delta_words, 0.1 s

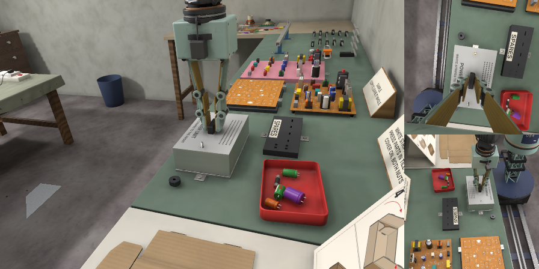R -1 321 660, 0 100 0, 94 0 -34, 20. Camera 417, -4 48 88, 100 9 0

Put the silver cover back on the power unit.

R right 0 open 14
